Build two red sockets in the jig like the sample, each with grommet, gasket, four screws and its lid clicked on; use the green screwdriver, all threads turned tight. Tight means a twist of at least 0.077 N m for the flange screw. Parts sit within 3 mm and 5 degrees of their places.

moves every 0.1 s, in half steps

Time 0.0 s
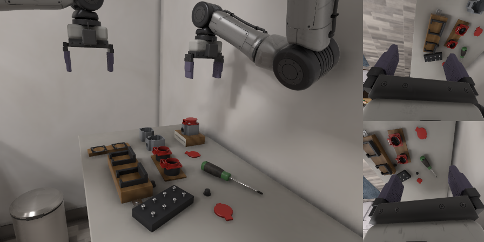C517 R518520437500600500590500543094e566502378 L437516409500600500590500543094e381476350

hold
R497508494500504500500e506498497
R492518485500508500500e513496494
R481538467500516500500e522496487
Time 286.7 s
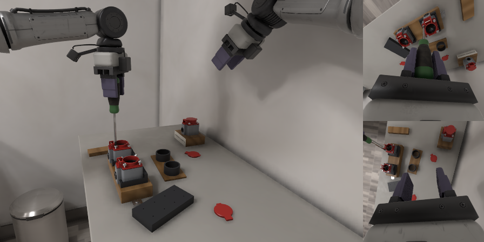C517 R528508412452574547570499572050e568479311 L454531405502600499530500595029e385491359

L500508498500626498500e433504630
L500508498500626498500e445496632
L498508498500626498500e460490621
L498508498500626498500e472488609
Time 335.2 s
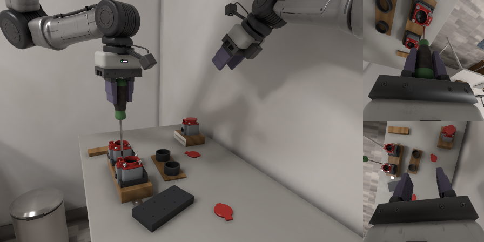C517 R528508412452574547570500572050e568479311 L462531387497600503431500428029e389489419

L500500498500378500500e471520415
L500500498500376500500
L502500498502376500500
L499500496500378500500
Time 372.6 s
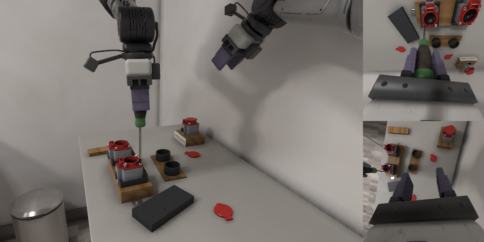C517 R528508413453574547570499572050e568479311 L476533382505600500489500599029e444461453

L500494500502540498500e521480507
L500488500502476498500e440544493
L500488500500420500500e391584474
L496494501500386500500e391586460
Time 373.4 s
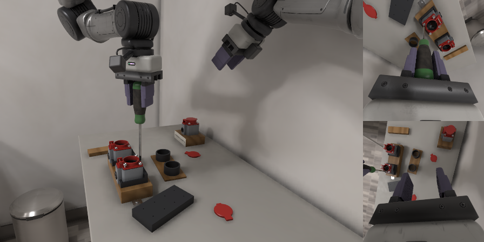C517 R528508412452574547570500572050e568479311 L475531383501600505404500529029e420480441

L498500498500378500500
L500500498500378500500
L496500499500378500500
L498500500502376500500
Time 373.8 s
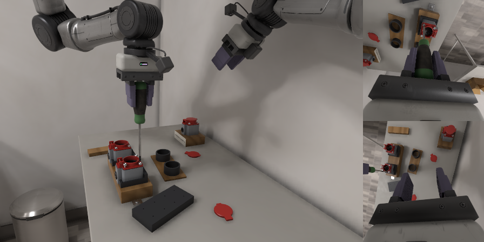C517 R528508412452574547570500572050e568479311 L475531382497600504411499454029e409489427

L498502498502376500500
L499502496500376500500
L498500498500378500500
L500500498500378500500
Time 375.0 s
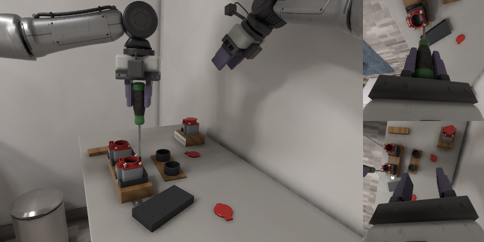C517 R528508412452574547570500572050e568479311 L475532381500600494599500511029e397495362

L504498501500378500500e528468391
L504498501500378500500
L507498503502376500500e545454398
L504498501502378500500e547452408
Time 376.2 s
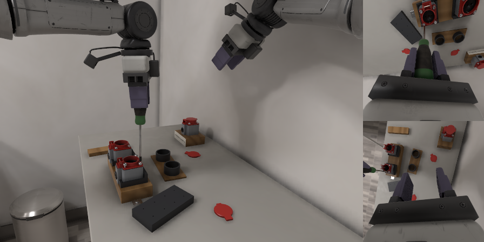C517 R528508412452574547570499572050e568479311 L476532382506600500497500600029e410482331

L500500500500502500500
L500510500500506500500e492506511
L502516500500522500500e484516525
L500510498500564500500e464532554
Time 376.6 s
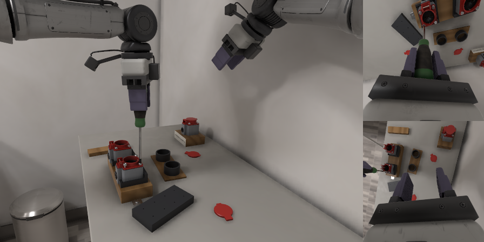C517 R528508412452574547570499572050e568479311 L476533382505600499509500600029e408483333

L500504498500602498500e450546584
L498504498500620498500
L498504498500624498500e456542610
L500504498500626500500
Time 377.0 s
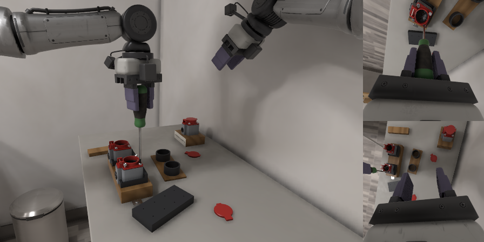C517 R528508412452574547570499572050e568479311 L476534381503600495581500559029e399492352

L498504500500626500500
L498504500500624498500e481522616
L496504501500626498500
L498504502500626498500
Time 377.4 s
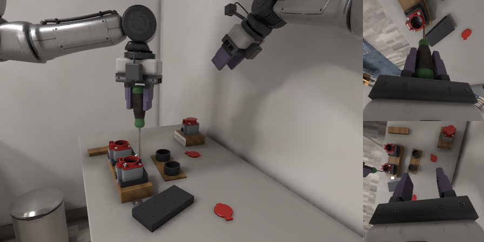C517 R528508412452574547570499572050e568479311 L475534381499600494599500484029e395497376

L498504502500626498500
L498504502502624498500e511498612
L498504502502624498500
L500504502500624498500
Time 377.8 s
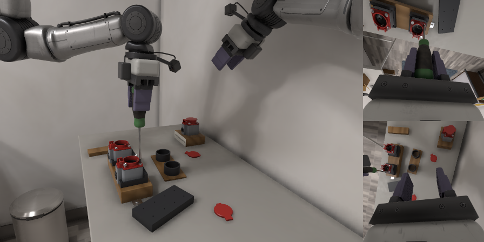C517 R528508412452574547570499572050e568479311 L475534382494600497540500408029e397497398

L500504502500626498500
L500504502500626498500
L500504502500626498500e541472597
L502504502500624498500
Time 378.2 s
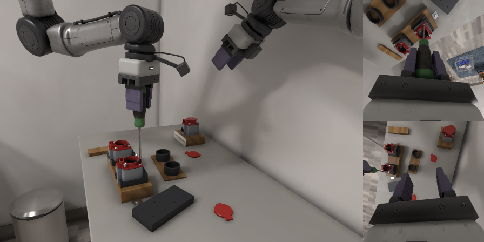C517 R528508412452574547570499572050e568479311 L475534382495600502453500412029e404493417

L502502502500624498500
L502502500502626498500
L504502499502626498500
L504502499500626500500
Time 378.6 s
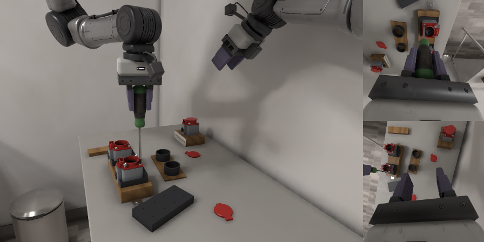C517 R528508412452574547570499572050e568479311 L475534383499600505402500481029e415485434

L504504499500610500500
L502504500500566498500
L502504500502524498500
L500504500502506498500
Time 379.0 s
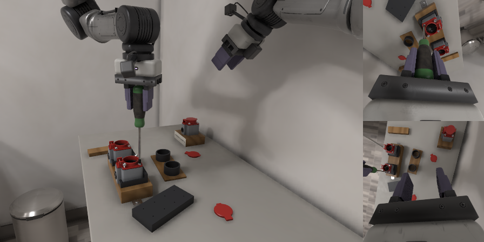C517 R528508412452574547570500572050e568479311 L475534383500600505402499521029e422479442

hold
hold
L502496500502494498500
L502490500502488500500
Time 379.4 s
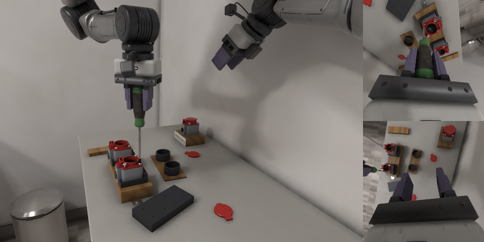C517 R528508412452574547570500572050e568479311 L475533383501600506402500518029e422479442

L502488500500476500500
L500492500500466498500
L498496500500452500500
L498494498500440500500
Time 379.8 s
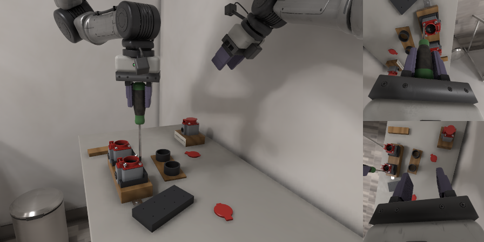C517 R528508412452574547570500572050e568479311 L475532383499600506401500490029e418482439

L500488498500416500500
L498482498500394500500e457536442
L496488499500384500500e454536434
L496496503500386500500
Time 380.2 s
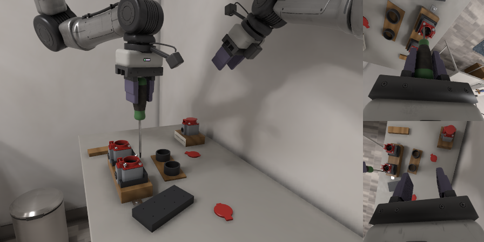C517 R528508412452574547570500572050e568479311 L475529383496600503434500425029e410489427

L497500505500388500500
L495500507502388500500
L495500509502388500500
L493500509500388500500
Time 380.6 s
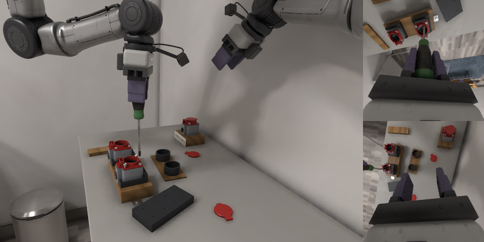C517 R528508412452574547570500572050e568479311 L474529384494600500500500400029e400494411

L494500511500388500500
L494500513500388500500e470510422
L494500513502388500500e476506421
L496500513502386500500e481504414
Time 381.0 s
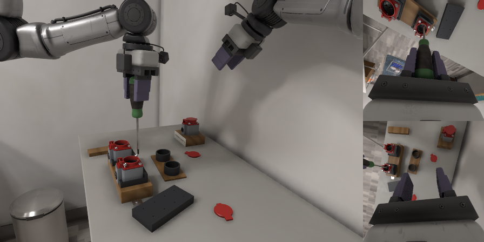C517 R528508412452574547570500572050e568479311 L472529387497600495580500439029e394497394

L496500511500388500500e488500409
L498498512500388500500e496498408
L498498512500388500500e502494405
L500500510500388500500e509490401
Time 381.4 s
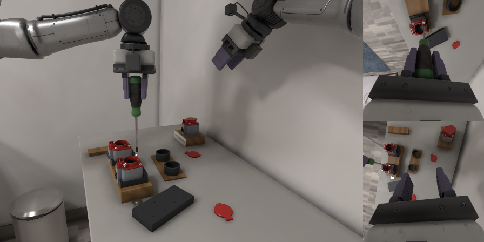C517 R528508412452574547570500572050e568479311 L471529389501600494599500517029e393496375

L499500506502388500500e519484398
L501500504502388500500
L502500502500388500500e537474397
L505502503500386500500
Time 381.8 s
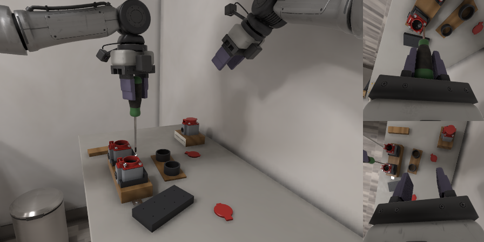C517 R528508412452574547570500572050e568479311 L471530390505600496555501584029e398492353

L505504503502388500500e552464405
L502504502502396500500
L502502502502434500500
L502498500500474500500
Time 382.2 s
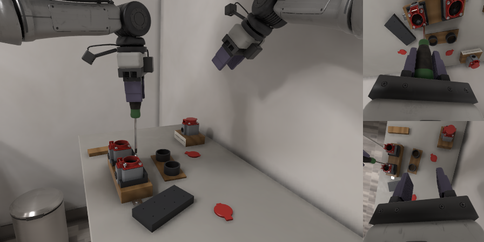C517 R528508412452574547570500572050e568479311 L471530391506600500498500600029e408485336

L502498502
hold
hold
hold
L500510500500504500500
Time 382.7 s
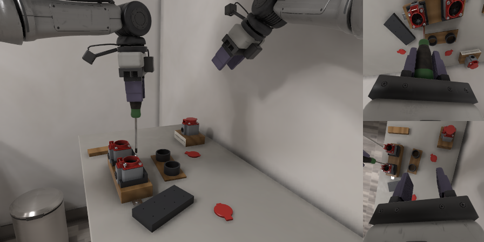C517 R528508412452574547570499572050e568479311 L472530391506600500497500600029e409485335

L500518500500514500500e483510519
L500514498500554500500e459526551
L500506498500598498500e444538583
L500506498500620498500
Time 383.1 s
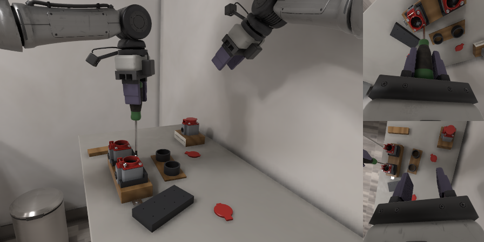C517 R528508412452574547570499572050e568479311 L472532391505600498534500594029e402489345

L500506498500626498500e446534613
L499506496502626498500
L498506498500626498500
L498508498500626498500e474516619
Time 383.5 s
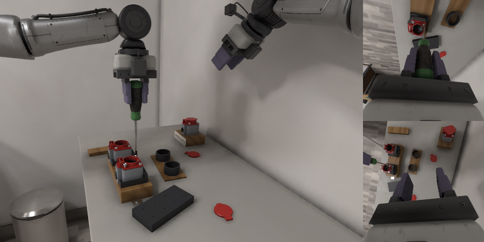C517 R528508412452574547570499572050e568479311 L471532390502600494595500533029e393495368

L498508500500626498500e482510620
L498508500500626498500e489502615
L498508500502626498500e496496610
L498508500502624498500e504492607
